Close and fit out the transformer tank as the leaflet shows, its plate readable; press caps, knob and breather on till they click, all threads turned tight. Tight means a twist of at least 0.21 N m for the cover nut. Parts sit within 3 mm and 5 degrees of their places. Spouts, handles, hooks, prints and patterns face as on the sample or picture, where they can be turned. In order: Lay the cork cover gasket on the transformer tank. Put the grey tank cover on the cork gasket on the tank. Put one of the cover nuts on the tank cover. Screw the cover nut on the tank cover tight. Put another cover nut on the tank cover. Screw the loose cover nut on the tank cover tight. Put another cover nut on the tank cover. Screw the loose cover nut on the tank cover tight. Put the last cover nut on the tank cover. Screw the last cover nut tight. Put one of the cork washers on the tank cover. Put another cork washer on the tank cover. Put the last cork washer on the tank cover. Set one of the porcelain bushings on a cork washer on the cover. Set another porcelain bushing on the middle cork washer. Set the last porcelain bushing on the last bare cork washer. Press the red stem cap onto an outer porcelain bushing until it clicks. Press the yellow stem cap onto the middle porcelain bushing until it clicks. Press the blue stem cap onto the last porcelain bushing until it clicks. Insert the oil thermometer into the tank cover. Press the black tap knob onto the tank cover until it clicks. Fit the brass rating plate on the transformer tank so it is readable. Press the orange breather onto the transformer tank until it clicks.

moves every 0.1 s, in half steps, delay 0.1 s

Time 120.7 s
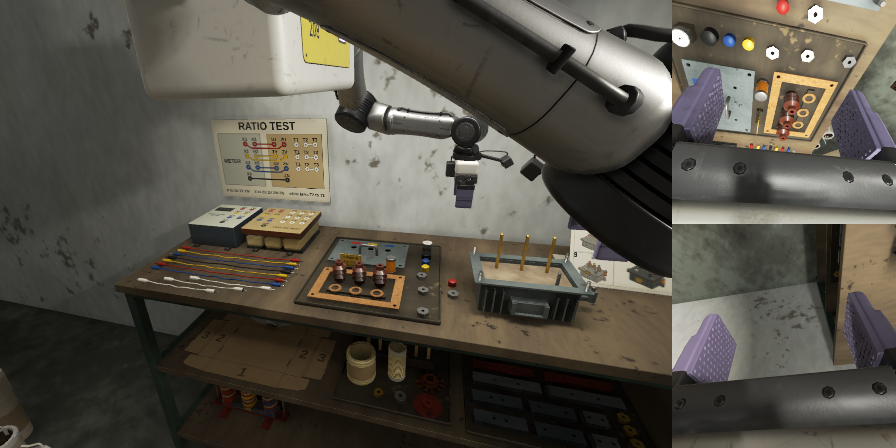C522 R592557367500600500527500596094e545510300 L579574468500600500473500404094e511517512

hold
B500500502
B500500506
B500499513
B500498520
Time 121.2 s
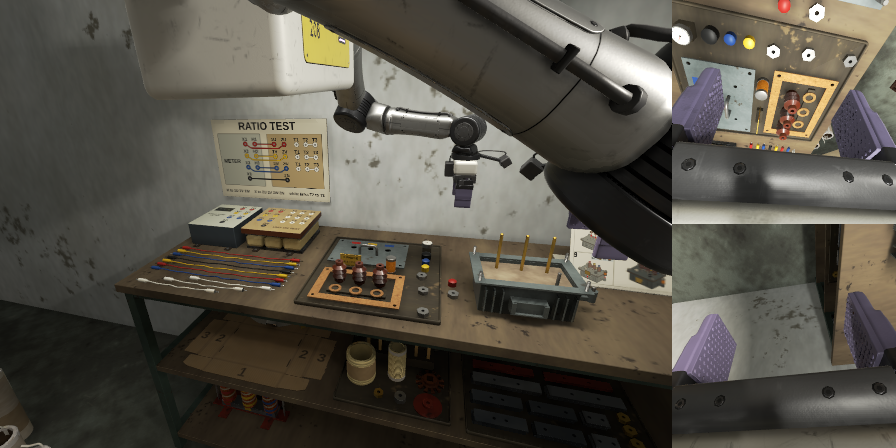C522 R593557369500600500525500597094e547510301 L578574470500600500475500403094e509517512

B500498527
B500498533
B500498539
B500497545
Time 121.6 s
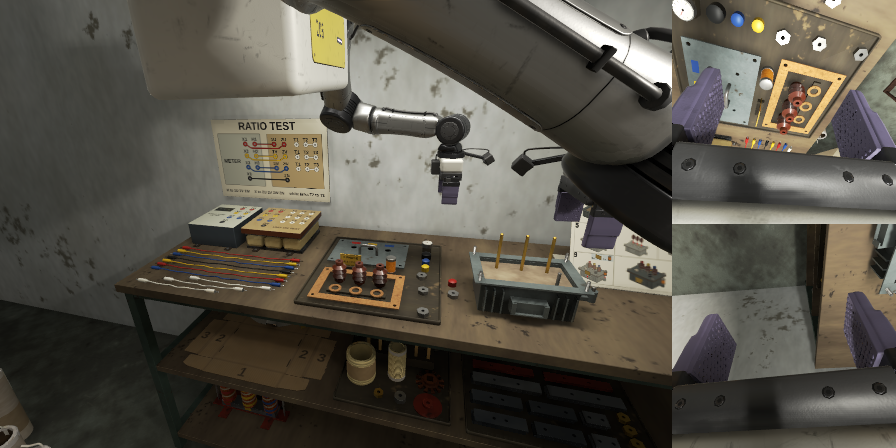C522 R593557379500600500516500599094e554510308 L569574478500600500484500401094e496517514

B499497551
B499496556
B500496561
B499496565
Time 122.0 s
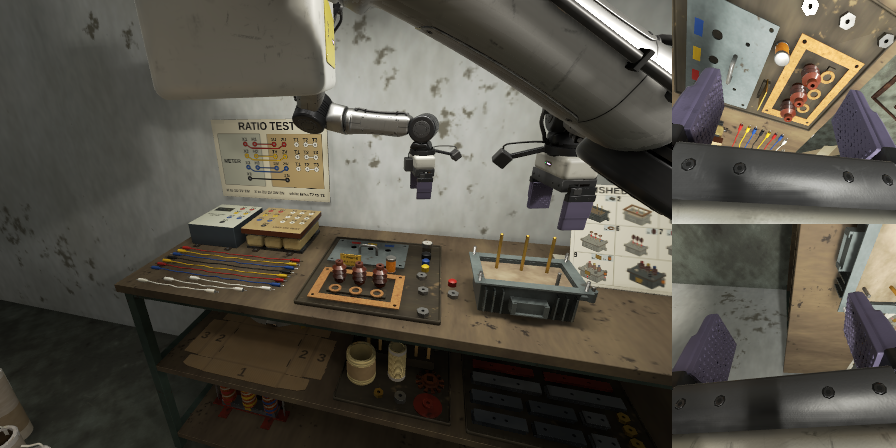C522 R592557398500600500499500600094e565510320 L551574491500600500501500400094e473517514

B498496569
B499496573
B499496576
B498496579
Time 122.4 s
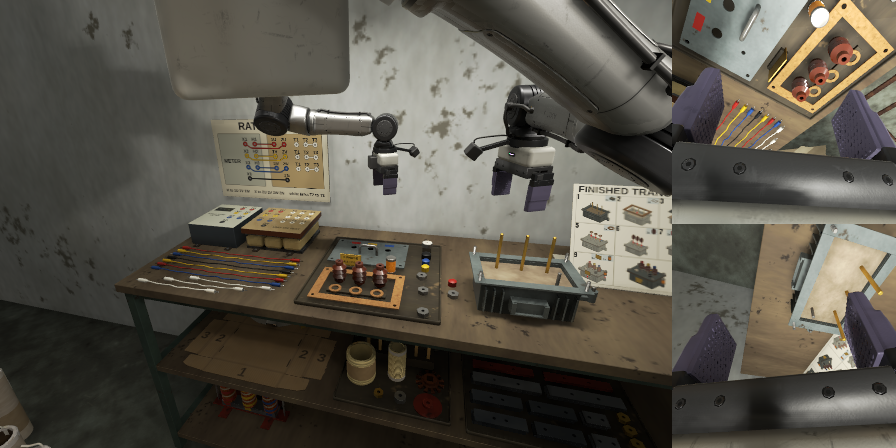C522 R585557421500600500477500597094e575510340 L525574503500600500523500403094e443517509

B497496581
B497496583
B498497584
B498497585
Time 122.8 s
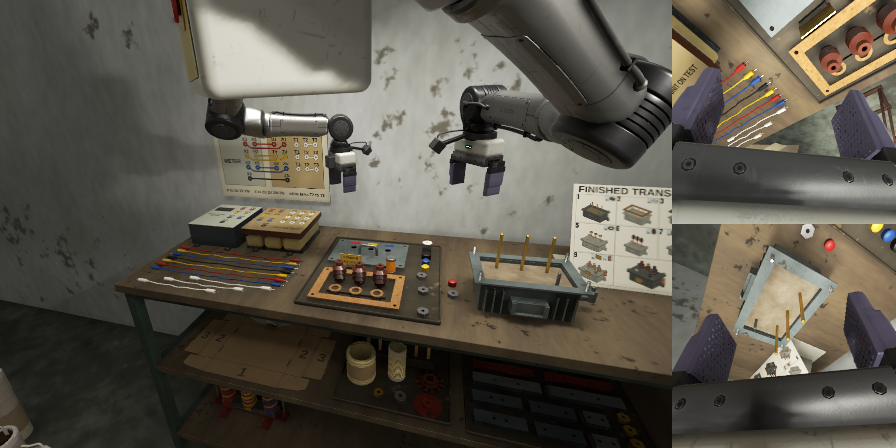C522 R570557445500600500454500589094e581510365 L491574510500600500546500411094e411517495

B497497585
B497498584
B498498583
B498498582
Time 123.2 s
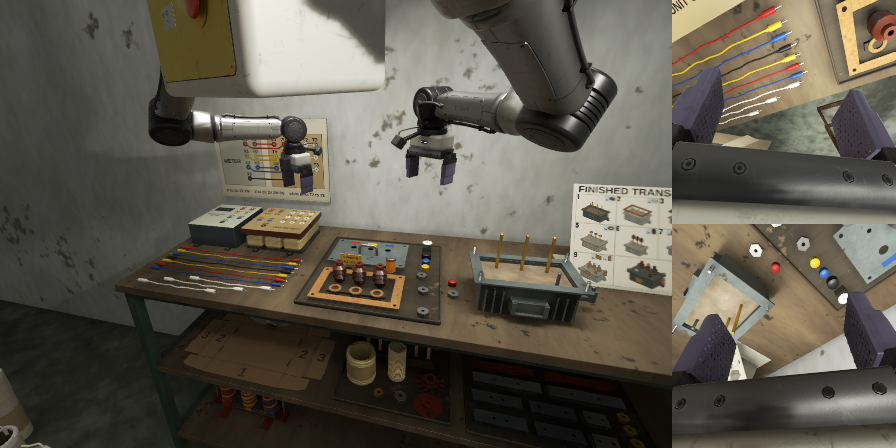C522 R549557466500600500433500574094e580510391 L456574509500600500567500426094e383517474

B498499580
B498499577
B498499574
B499500570
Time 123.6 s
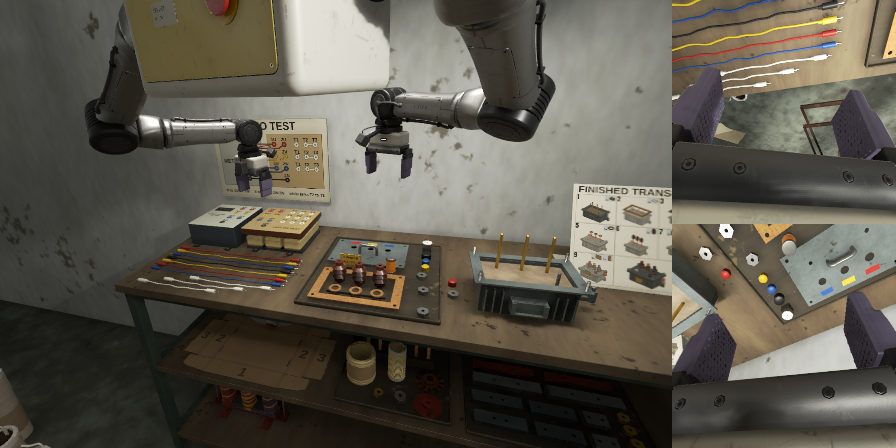C522 R522557482500600500416500554094e573510415 L422574499500600500584500446094e362517450

B499500567
B499500563
B499500558
B500500553
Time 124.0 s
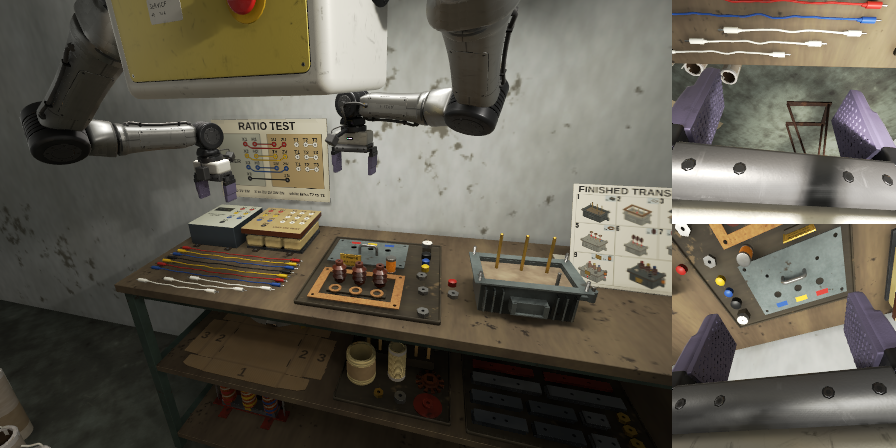C522 R503557488500600500408500539094e563510433 L401574489500600500592500461094e349517427

B500500547
B500500541
B500500535
B500500529
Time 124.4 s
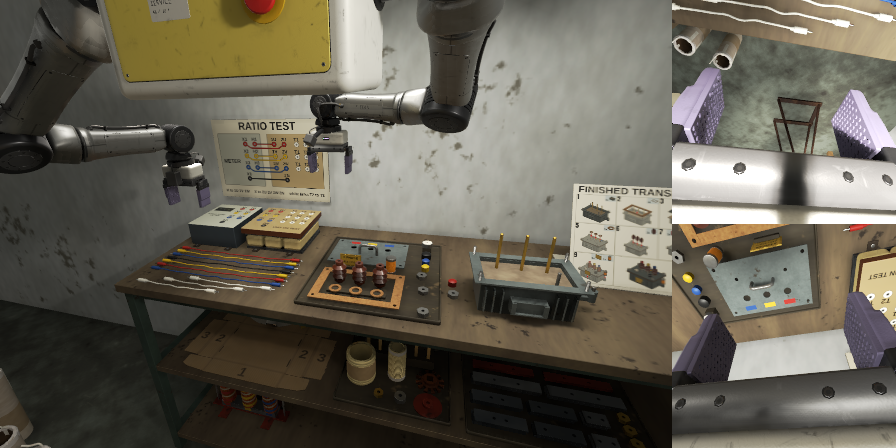C522 R487557492500600500403500526094e555510444 L386574478500600500597500474094e343517410

B500500523
B500500516
B500500510
hold
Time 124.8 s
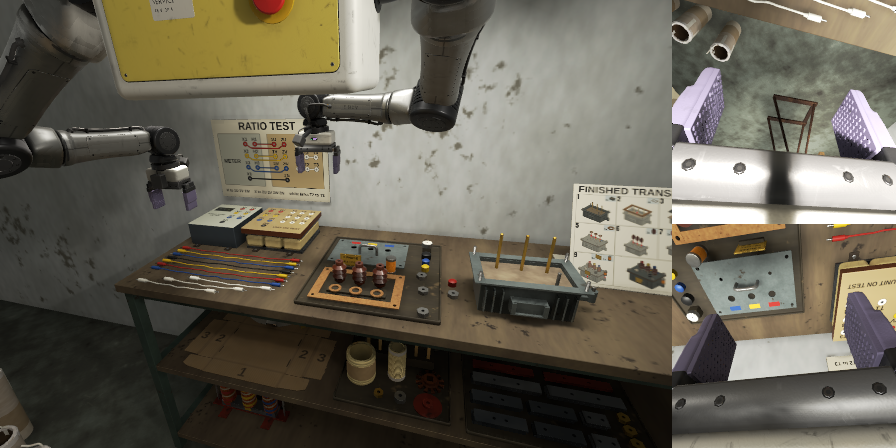C522 R482557492500600500402500522094e551510449 L382574474500600500598500478094e342517404

hold
hold
hold
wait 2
R494500497499502504500
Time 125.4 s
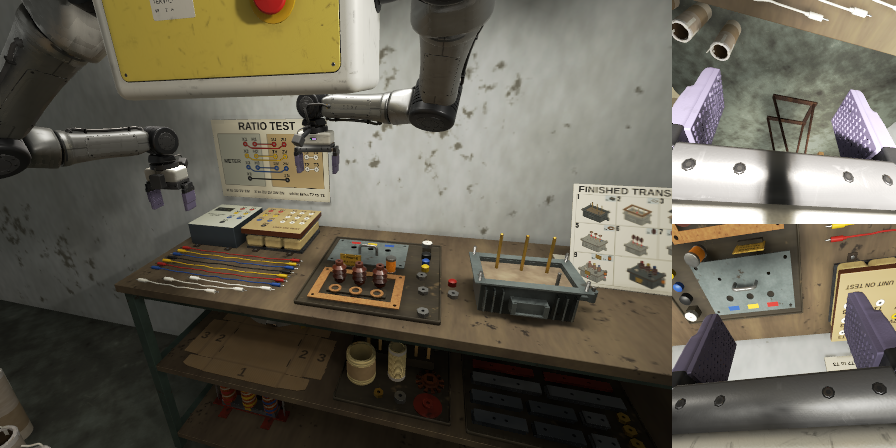C522 R482557492500600500402500522094e551510449 L382574474500600500598500478094e342517404

R487502493498504509500e504500498
R481502488495504514500e506500500
R475500485494506519500e508502497
R468498482491510524500e510502495
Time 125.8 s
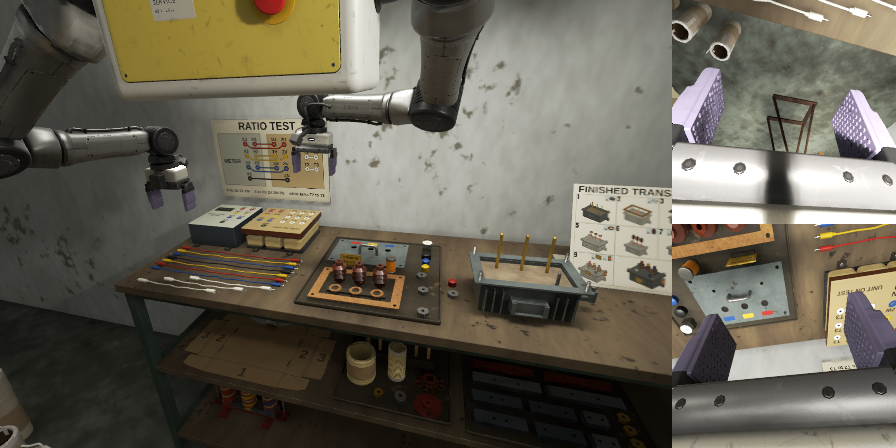C522 R478557490490599497404491526094e552511448 L382574474500600500598500478094e342517404

R461496475489514530500e511502494
R453492471485518535500e512504492
R449486467482520538500e514504494
R446478467476524541500e517504494
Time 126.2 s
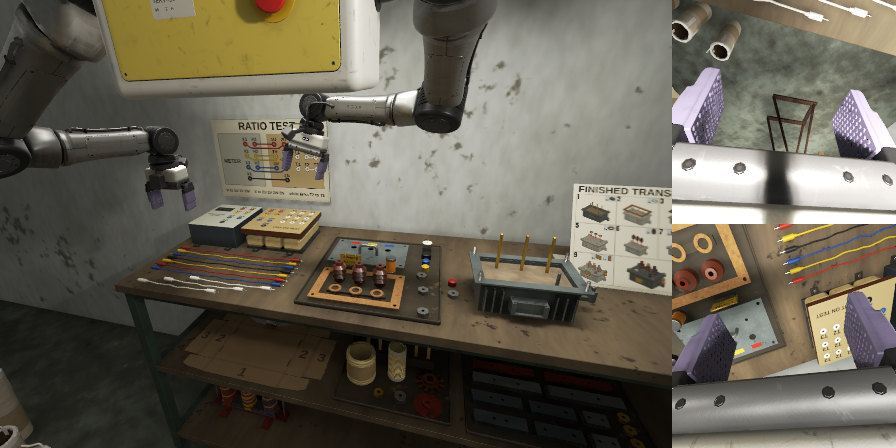C522 R467555483461591488415469542094e555511447 L382574474500600500598500478094e342517404

R445468466472528545500e518504492
R445458466468532547500e519504491
R446450470461536548500e521506489
R449440475454540550500e521508486
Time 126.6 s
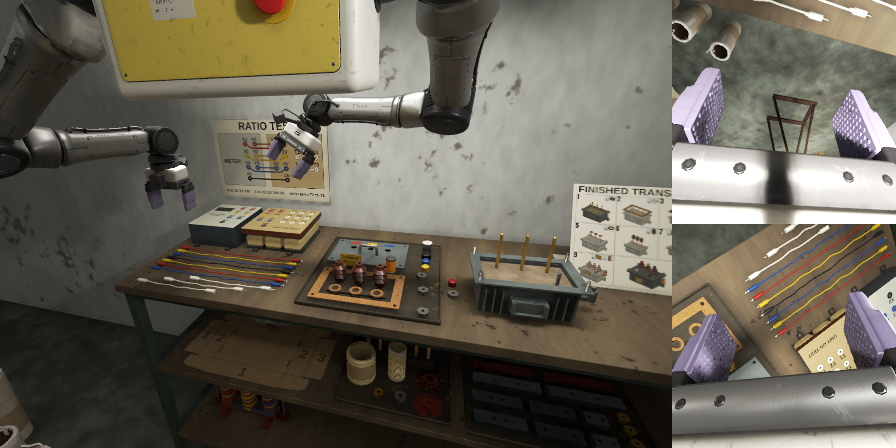C522 R456547477433571481438459567094e559512445 L382574474500600500598500478094e342517404

R455432481448544550500e522508485
R464428489444546549500e523506486
R475426501437548548500e525506485
R486426515431550548500e525506485
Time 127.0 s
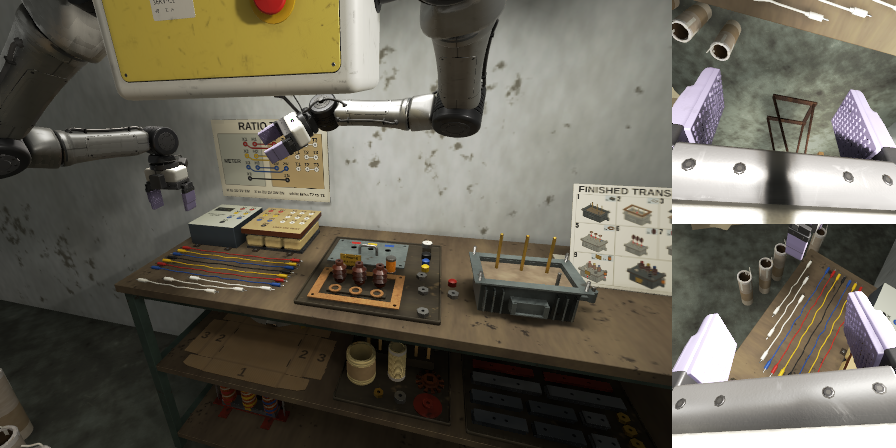C522 R448531474407534487479479595094e564513442 L382574474500600500598500478094e342517404

R498432526426552546500e525506482
R510444536420554543500e525508482
R523456546417554540500e525508482
R535476551414554538500e526508480
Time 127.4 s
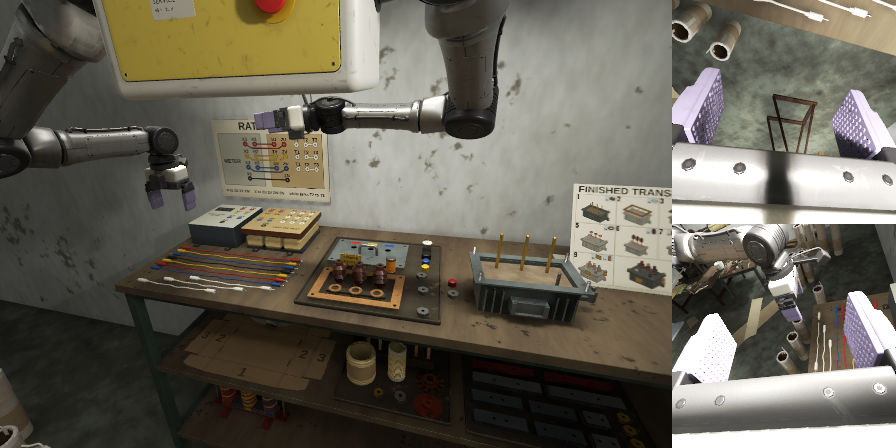C522 R451518483402502521520545587094e569514439 L382574474500600500598500478094e342517404

R545494552412556536500e525506479
R552516550411556532500e525506479
R558538543411554527500
R566556531410556524500
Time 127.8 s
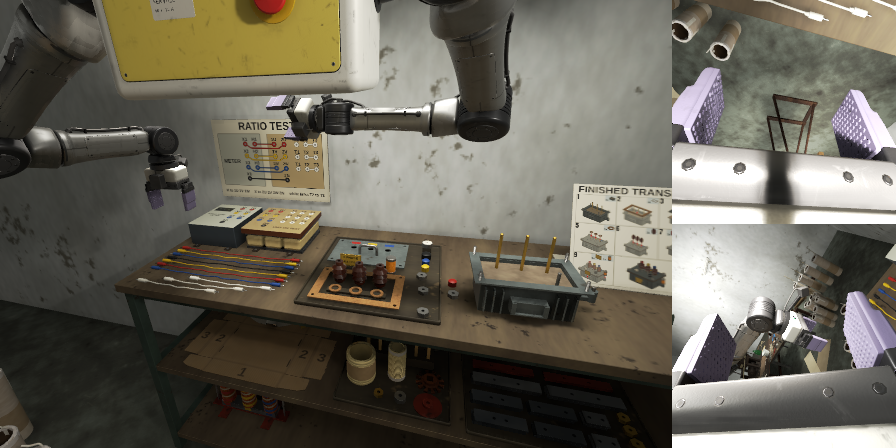C522 R461522492416506554529588536094e575515435 L382574474500600500598500478094e342517404

R569568517412556519500
R569580498414554514500
R570588483417552508500e522500482
R569588466421550503500e522498485
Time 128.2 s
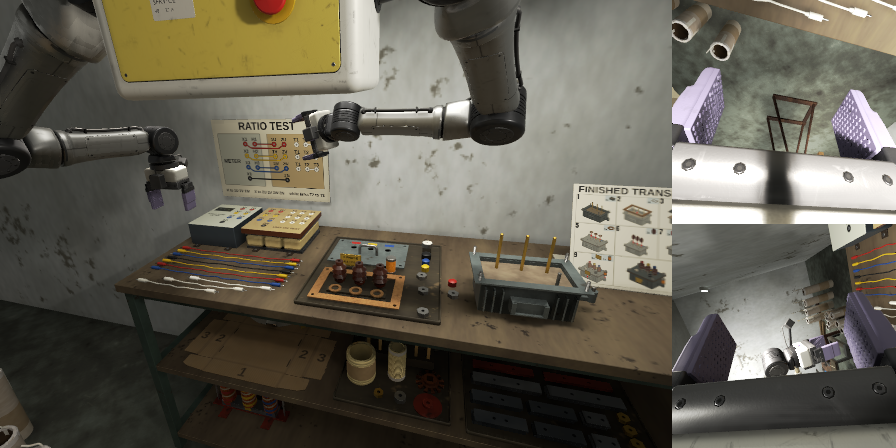C522 R476538493440540570519591464094e580516430 L382574474500600500598500478094e342517404

R567584450425548499500e519498485
R564578436429544495500e519498485
R563570428433542490500e518498486
R560560422437538489500e515498487
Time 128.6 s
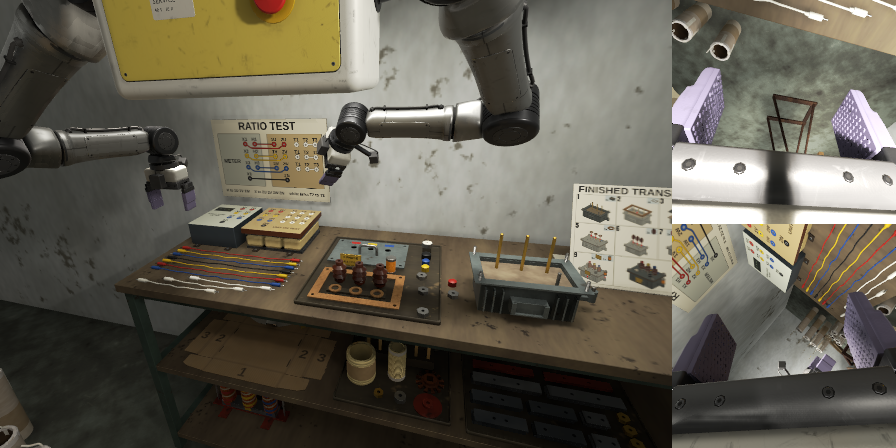C522 R492557477467579551498554416094e584515427 L382574474500600500598500478094e342517404

R556550418443534485500e515498487
R552540417450528484500e514498488
R546530423455524484500e511500491
R542520430460522482500e510500493
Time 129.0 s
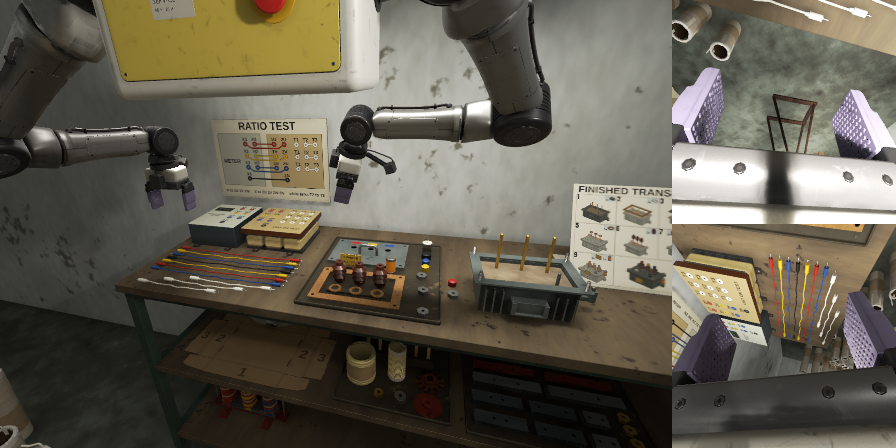C522 R504565460486596524482521404094e587515424 L382574474500600500598500478094e342517404

R537512436465518485500e507498493
R532508445472512486500
R526504456477510487500
R520502467483508489500
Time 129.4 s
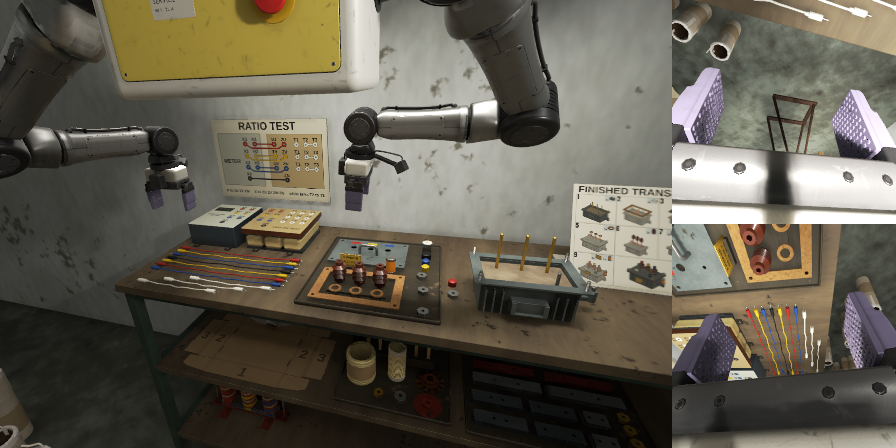C522 R510566450496600506475505403094e589515422 L382574474500600500598500478094e342517404

R513500477487506493500
R508500486493502496500
hold
hold
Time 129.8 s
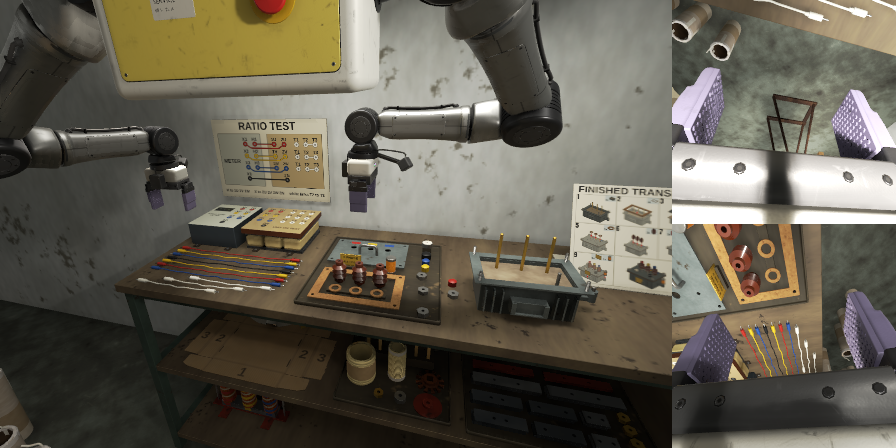C522 R512566446500600500473500404094e590515422 L382574474500600500598500478094e342517404

hold
R500502500 L500502500
R500508500e500508500 L500508500e500508500
R500520500e500518503 L500518500e500520500
R500530500e500530503 L500530500e500530500
R500536500e500538500 L500538500e500538500
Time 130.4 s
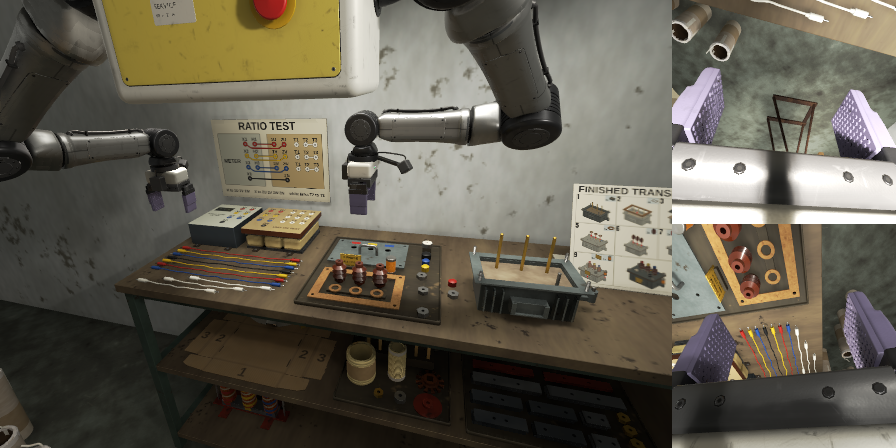C522 R511570446500600500473500404094e589519422 L382577474500600500598500478094e342521404

R500546500e499544499 L500546500e501542499
R500552500e499546499 L500550500e503546500
R500550500e499546499 L500548500e501546499
R500542500e500544500 L500544500e500542500
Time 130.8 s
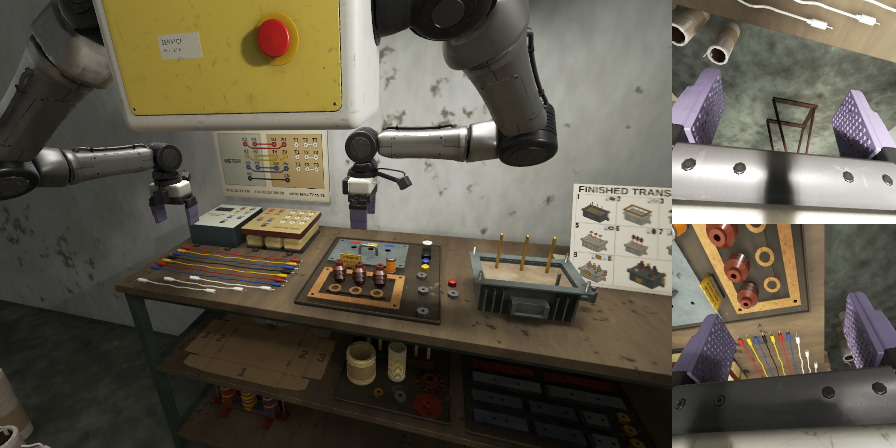C522 R512580446500600500473500404094e589529421 L382588474500600500598500478094e342531403

R500540500e500542500 L500542500e500540500
R500540500e500540500 L500540500e500540500
R501544499e500542500 L500542500e501542499
R501540499e500542500 L500540500e500542500
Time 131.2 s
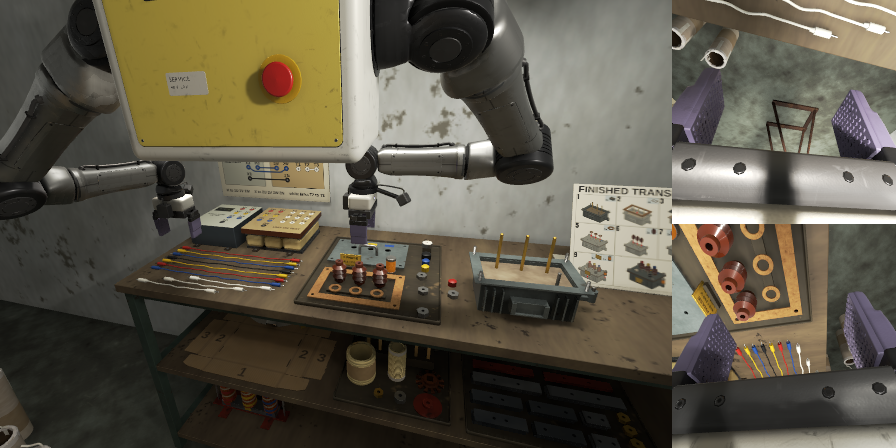C522 R511589446500600500473500404094e589538421 L382597474500600500598500478094e342540403

R500540500e500542500 L500540500e500542500
R500542500e499542501 L500542500e500542500
R500544500e499542501 L500544500e500542500
R500540500e499542501 L500540500e500540500
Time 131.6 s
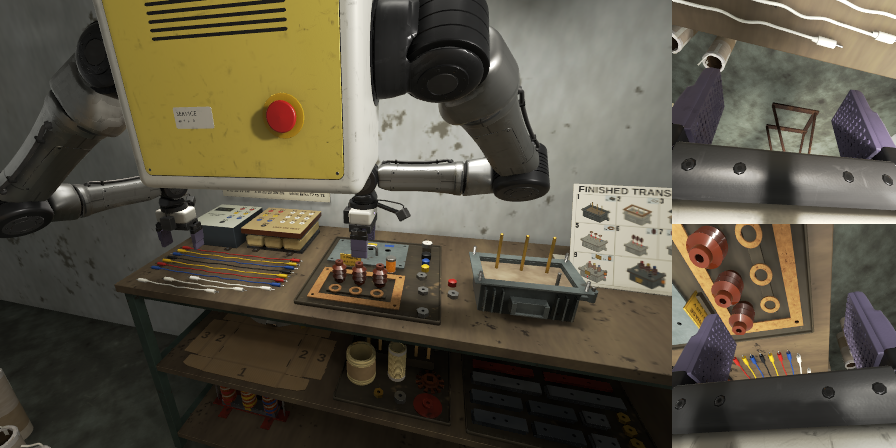C522 R512598446500600500473500404094e589547421 L382606474500600500598500478094e342549403

R500538500e499540501 L500538500e500540500
R500540500e499542501 L500540500e500540500
R500542500e500542500 L500544500e500542500
R500542500e500542500 L500542500e500542500
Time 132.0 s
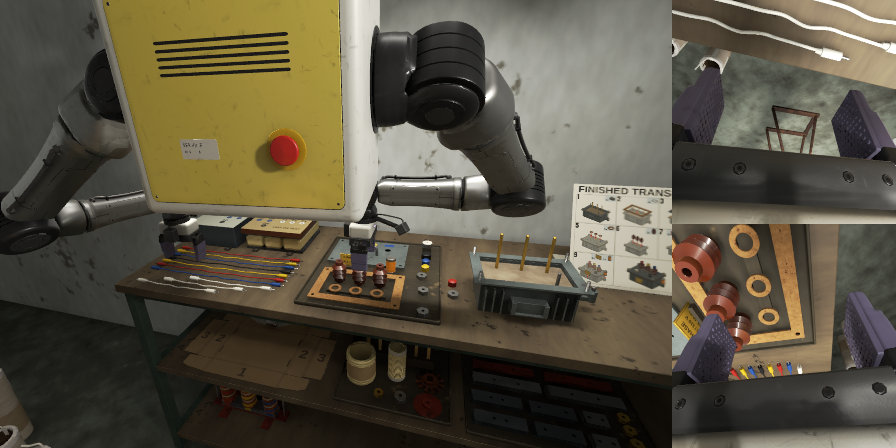C522 R512607446500600500473500404094e589556421 L382615474500600500598500478094e342558403

R500540500e499542501 L500540500e500542500
R500542500e499542501 L500540500e500542500
R500542500e499542501 L500542500e500542500
R500536500e499540501 L500536500e497540500
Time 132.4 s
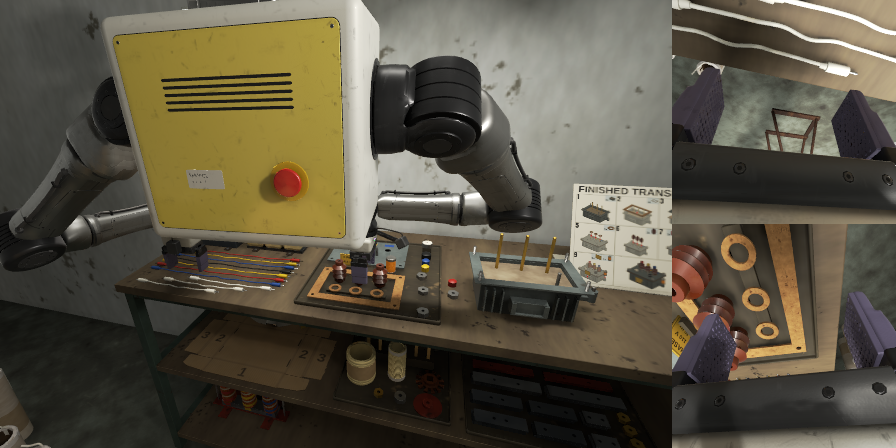C522 R512618446500600500473500404094e589565421 L382625474500600500598500478094e342567403

R500526500e500536503 L500526500e496534502
R500516500e500522503 L500516500e497522500
hold
hold
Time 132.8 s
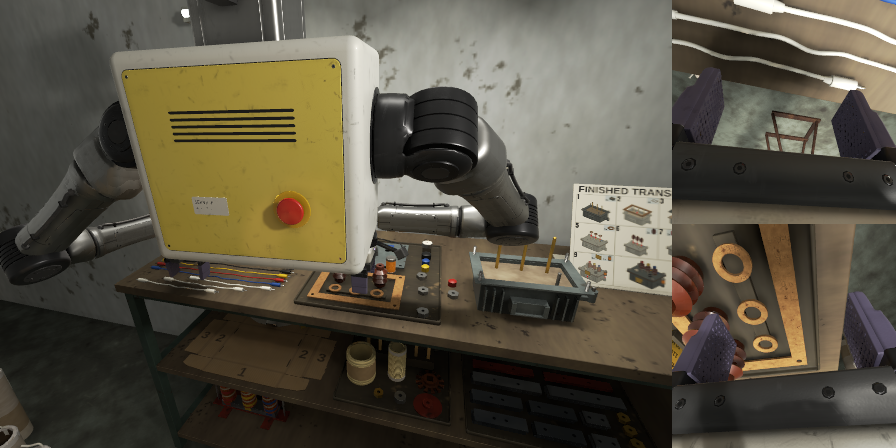C522 R512621446500600500473500404094e590570422 L382629474500600500598500478094e341572404

hold
hold
R500502500
R500504500500500500460
R500508500499500499460
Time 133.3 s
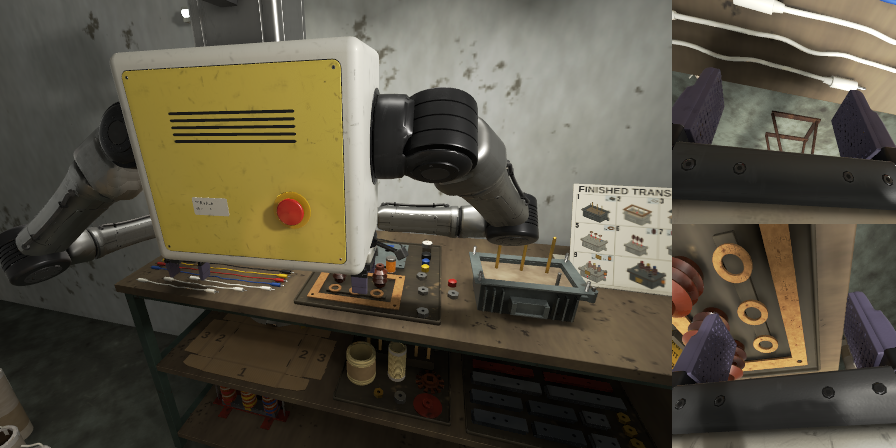C522 R512621446500600500473500404094e590570422 L382629474500600500598500478094e342572404

R497512500499500499460
R497516500
R497518500500502500460
R499518499500502500460
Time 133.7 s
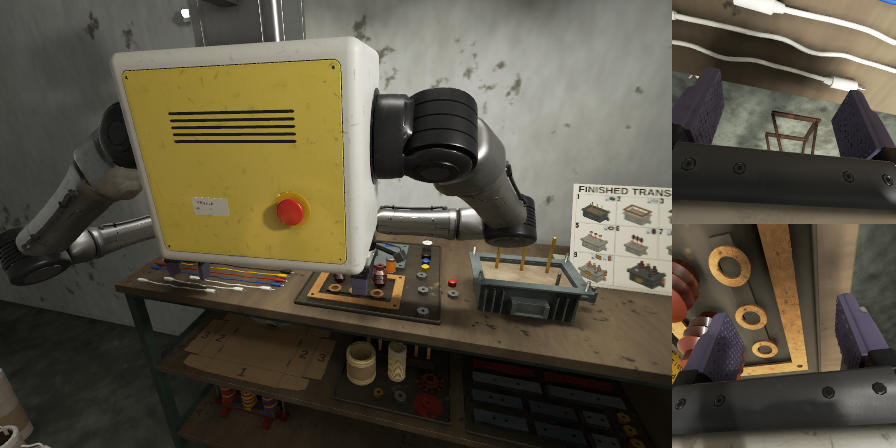C522 R511625446500600500472500404071e589571422 L382629474500600500598500478094e342572404

R499514499500500500460
R499508499500500500468
hold
hold
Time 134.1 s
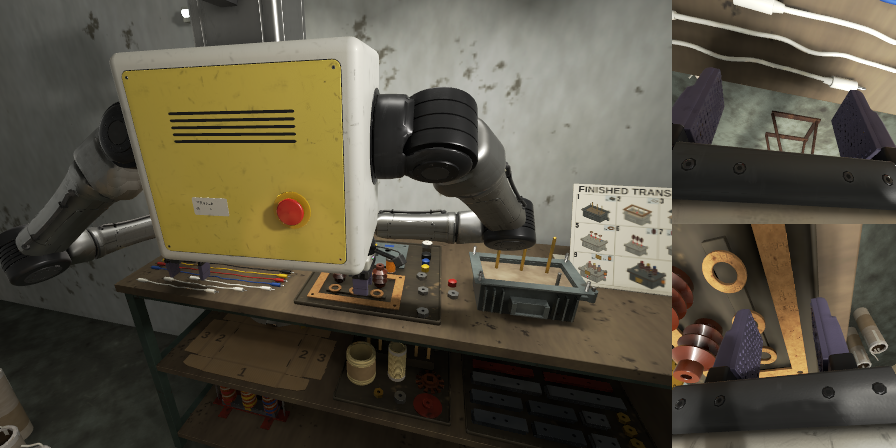C522 R511627446500600499472500404035e588572421 L382629474500600500598500478094e342572404

hold
R499512501
R501528501
R500540500501498501500
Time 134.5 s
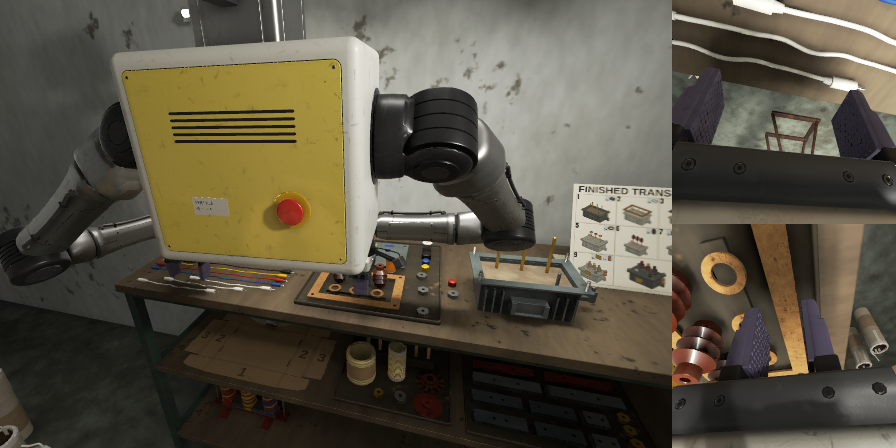C522 R511630446500600500472500404030e588573421 L382629474500600500598500478094e342572404

R501542499
R501536499
R500526500
hold
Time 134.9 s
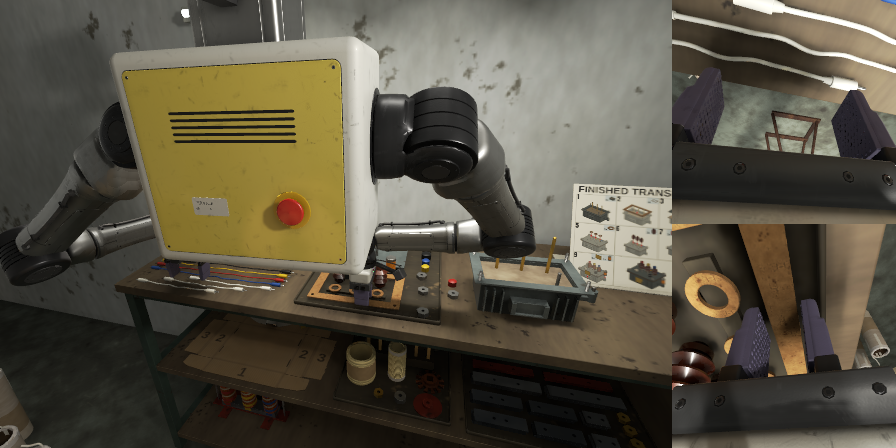C522 R511637446500600500473500404030e587576419 L382629474500600500598500478094e342572404

hold
R500500500
R500500500500500500490
hold
hold
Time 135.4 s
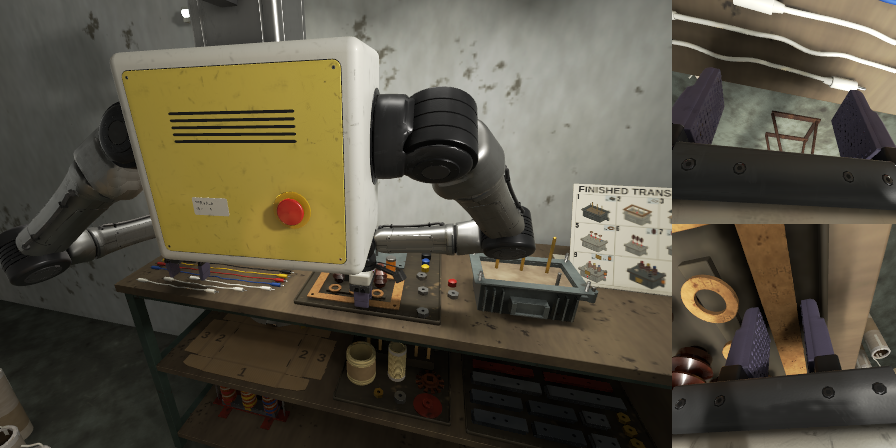C522 R511637446500600500473500404026e587576419 L382629474500600500598500478094e342572404

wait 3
R500500500500500500495
hold
hold
R500484500
R500466500
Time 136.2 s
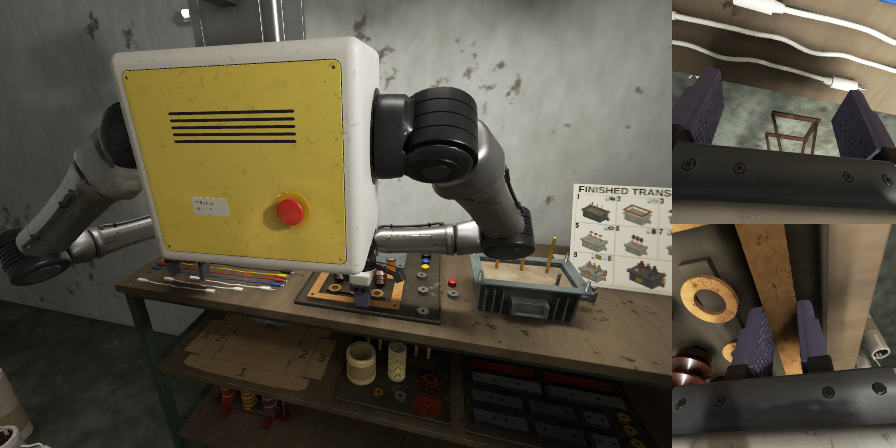C522 R511636446500600500473500404023e587575419 L382629474500600500598500478094e342572404

R500440503
R501418501
R504402501
R510400498
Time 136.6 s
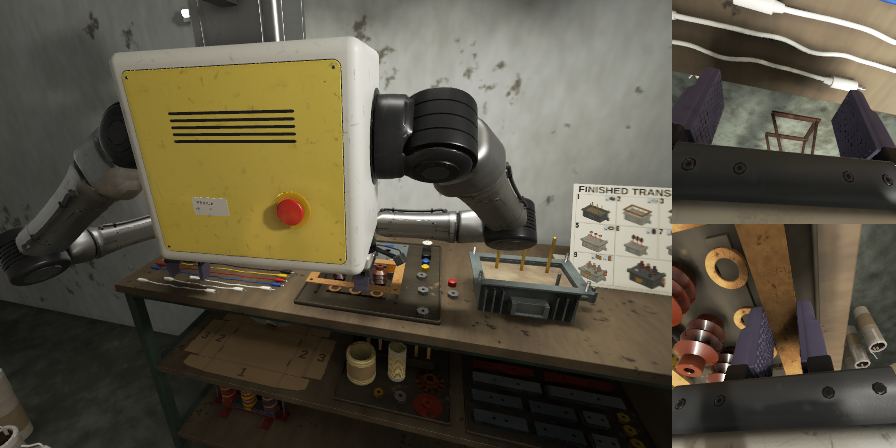C522 R511620446500600500473500404023e589570422 L382629474500600500598500478094e342572404

R527404495
R543410491
R565424489
R577438487
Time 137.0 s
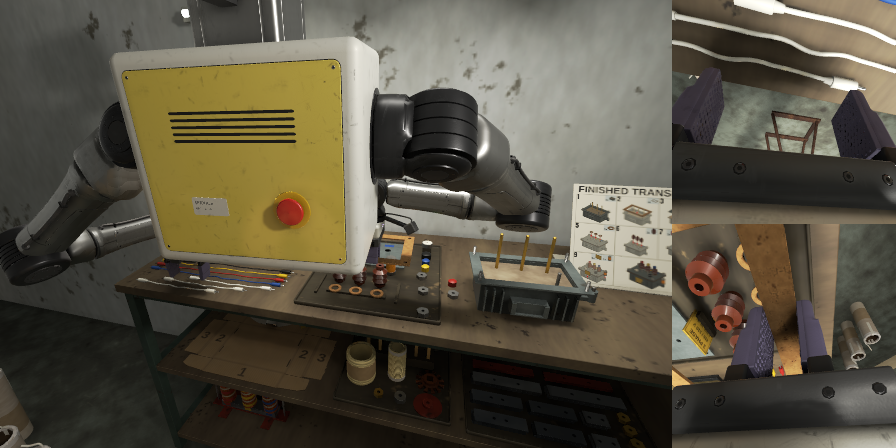C522 R520600444500600500473500404023e598560421 L382629474500600500598500478094e342572403

R588452483e571438440
R594462483e572436425
R598472482e568438411
R600480480
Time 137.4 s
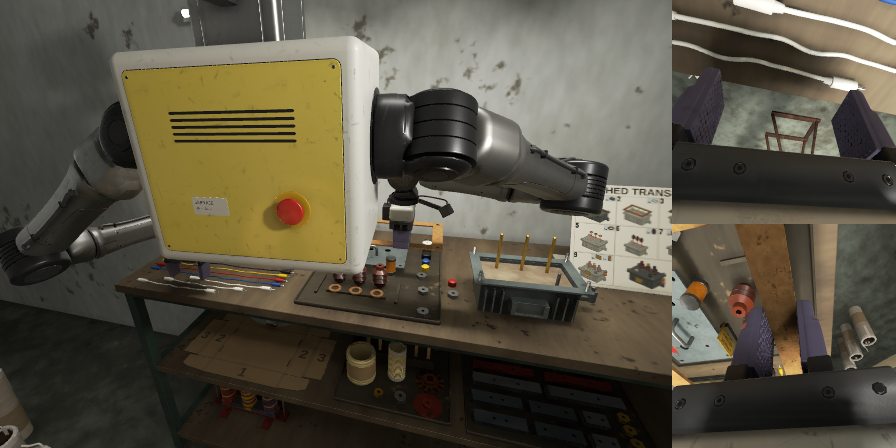C522 R540591441500600500473500404023e614546405 L382629474500600500598500478094e342572403

R600486480
R601490481
R603494483
R603494483
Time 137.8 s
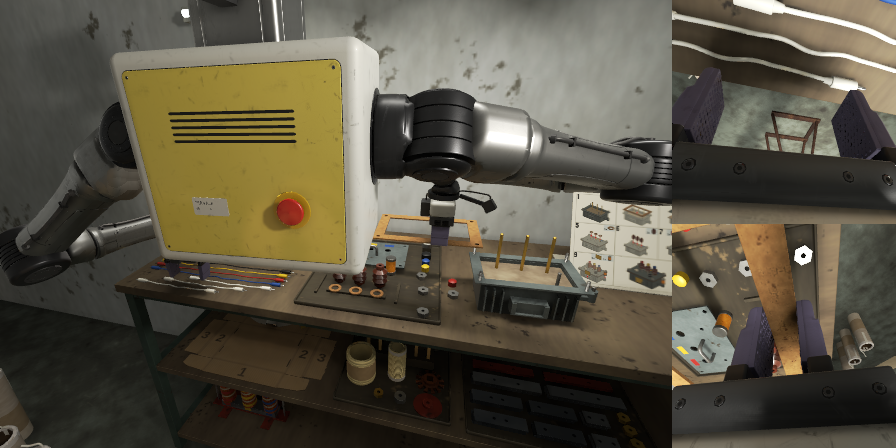C522 R562589437500600500473500404023e623534382 L382629474500600500598500478094e342572403

R601494481500498500500
R601494481
R604494481
R604492481500500497500
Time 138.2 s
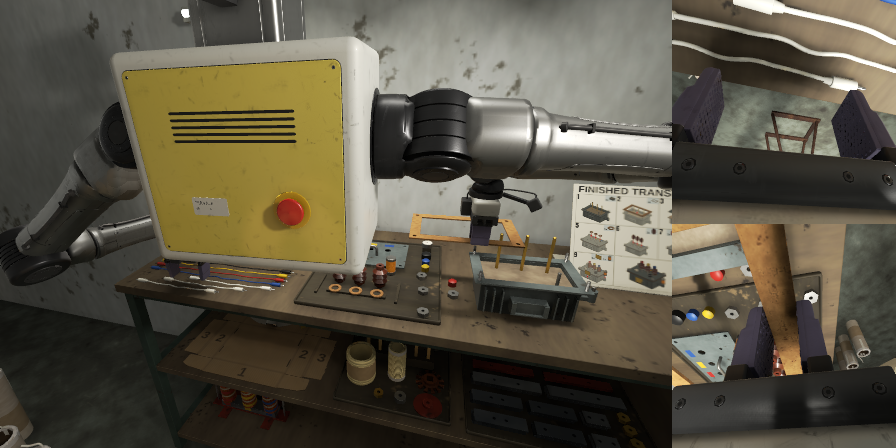C522 R587588432499600500474500404023e625523364 L382629474500600500598500478094e342572403

R601494481
R601494481
R601496481
R598502482
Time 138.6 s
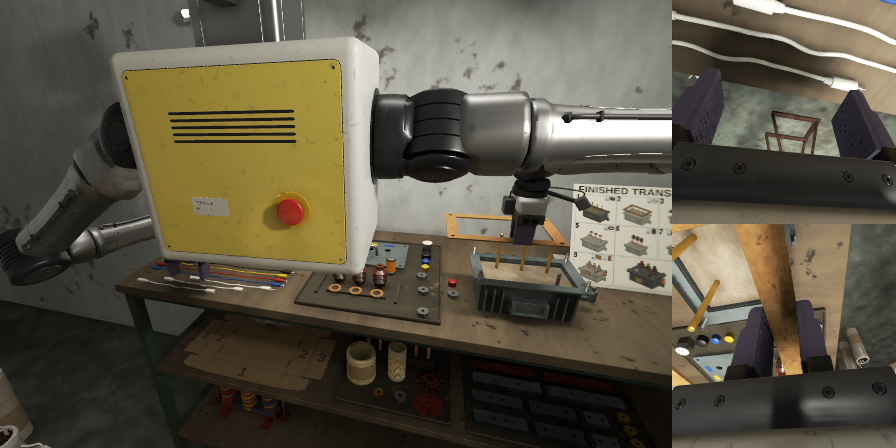C522 R609587428500600500474500404023e624516353 L382629474500600500598500478094e342572403

R581526485
R558554490
R527574495500498500500
R507578498
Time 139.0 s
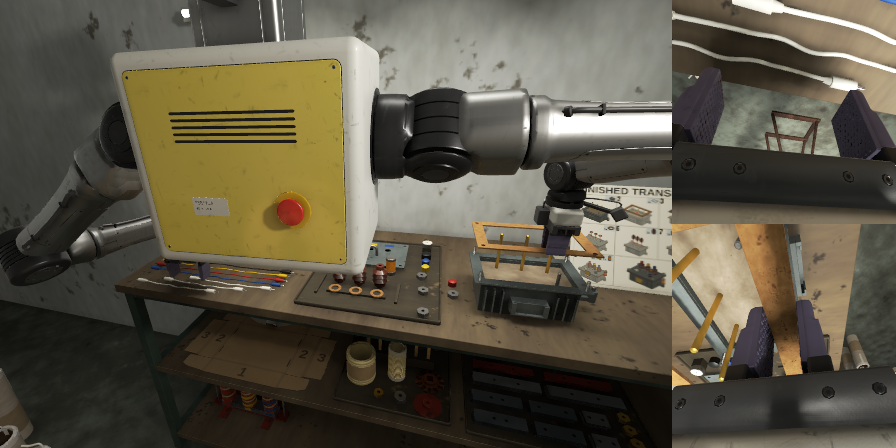C522 R620597426500600499474499403023e624516352 L382629474500600500598500478094e342572403

R500564500
R499544501
R499522501
hold
